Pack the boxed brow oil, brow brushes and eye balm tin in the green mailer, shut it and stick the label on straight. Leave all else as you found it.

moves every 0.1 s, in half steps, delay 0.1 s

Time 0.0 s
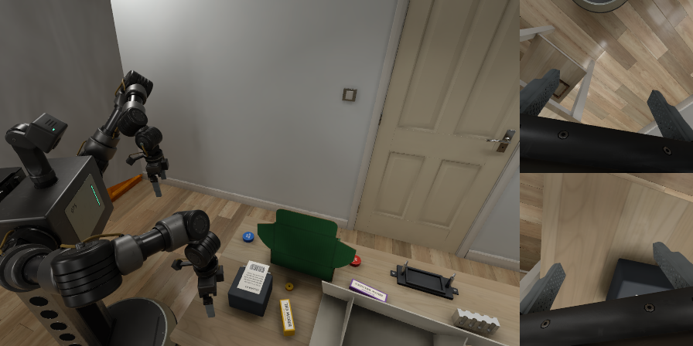C533 R460694376500600500488500599110e416608336 L398662478500600500487500599110e374576536

hold
R488490484
R472476459
R456470434
R446474419
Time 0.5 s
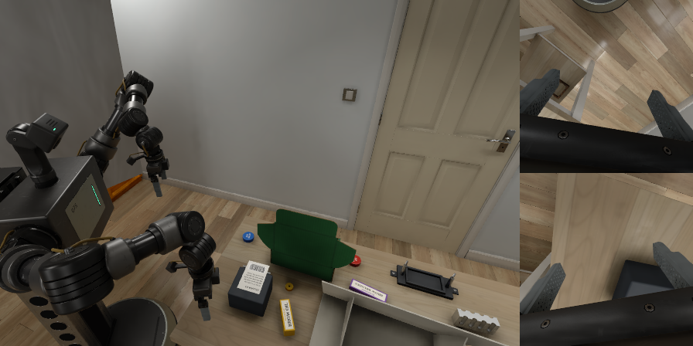C533 R455690369500600500488500599110e411606328 L398663478500600500487500599110e374576536

R442480411
R444482412e433486426
R458488434e445480452
R479494471e472486480
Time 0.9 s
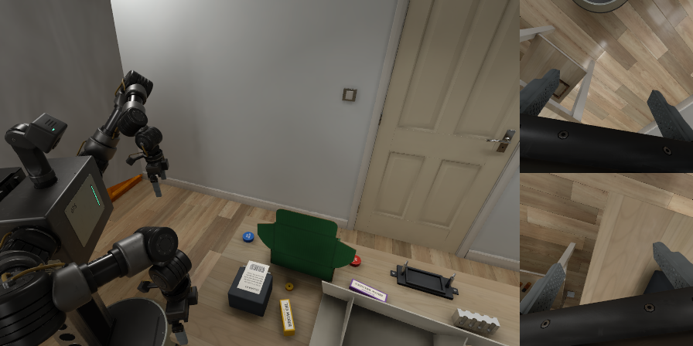C533 R444686352500600500488500599110e398604313 L398662478500600500487500599110e374576536

hold
hold
hold
B501500501
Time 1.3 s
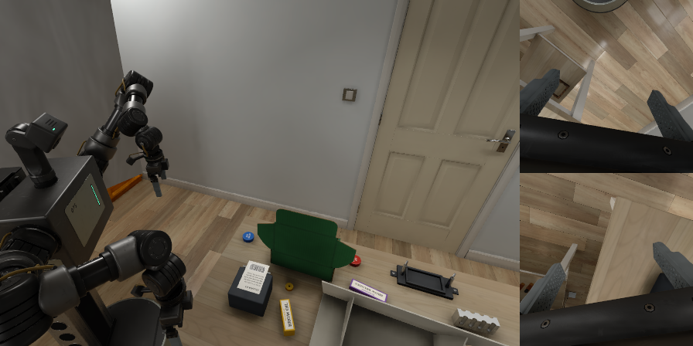C533 R443686351500600500488500599110e397603312 L398663478500600500487500599110e374576536

B509500505
B522500513
B536501521
B547501529
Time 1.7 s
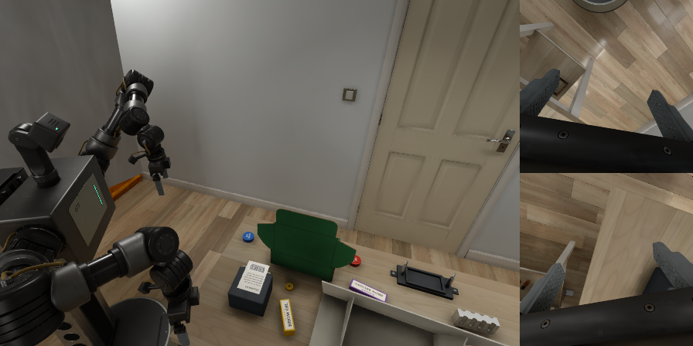C533 R450685355501600500485500599110e403603314 L402662481501600500485500599110e376576537

R511504505 B555502532
L503502503 B559502534
B560502534
B556502532
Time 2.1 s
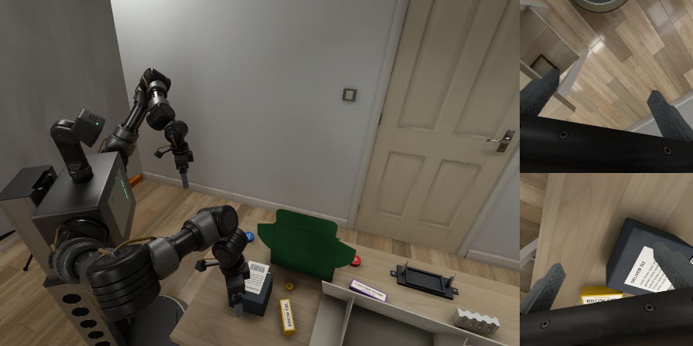C533 R487686377500600500474500597110e446603332 L424663496500600500474500597110e392576550

B548501529
B536501521
B524501514
B510500506
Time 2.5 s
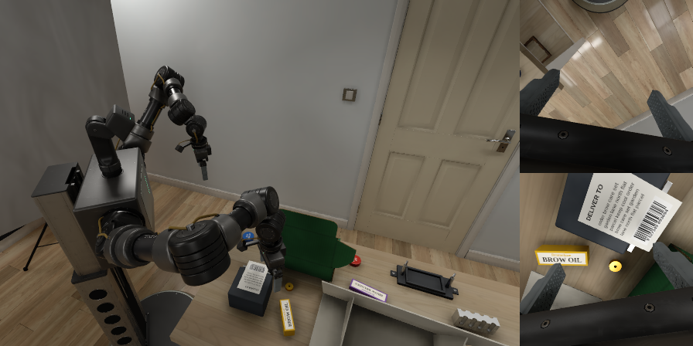C533 R507687391499600500468500595110e467603343 L437663506499600500467500595110e400576557

R491496495
hold
hold
hold
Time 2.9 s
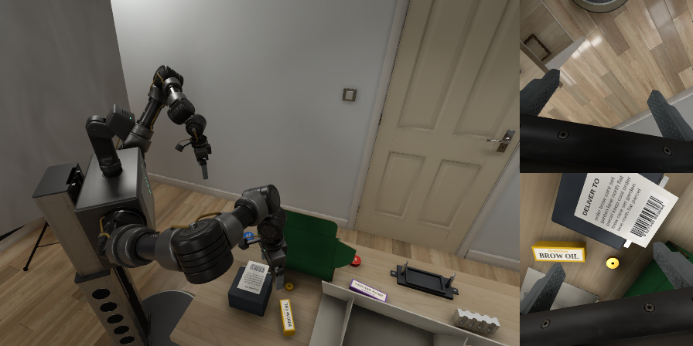C533 R506686391500600500467500595110e470603344 L436662506500600500467500594110e401576558

hold
hold
hold
hold
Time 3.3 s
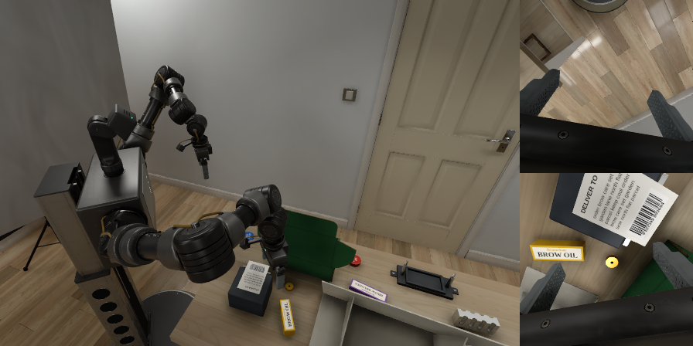C533 R507686392500600500467500594110e470603344 L437663507500600500467500594110e401576558

hold
R500500500
R498496499500488500460
R494490498501466498460
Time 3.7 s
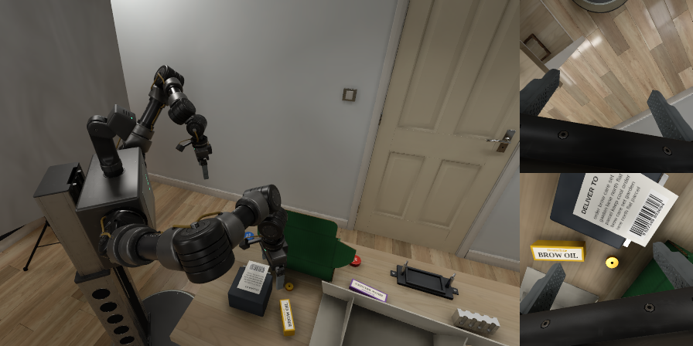C533 R507686392500600500466500594110e470603344 L437663507500600500467500594110e401576558

R492486498503448497460
R490486497503442497464
R490486497502442499500
R490486497502442499500e486488490
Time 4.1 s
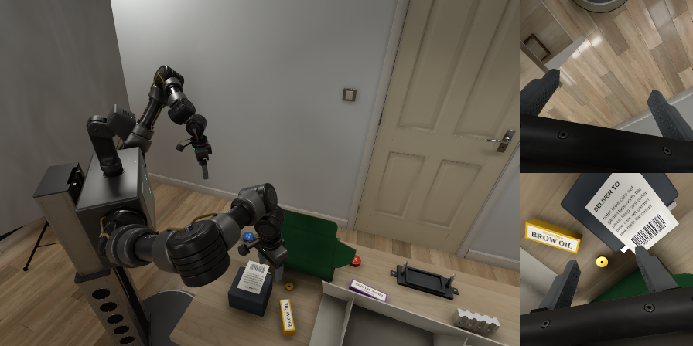C533 R505683391501600502432500573056e468603342 L436662507500600500467500594110e401576558

R490486497502442499500e484488489
R490486497503440497500e486492490
R489486495503442497500e487496488
R489486495502442499500e487494488
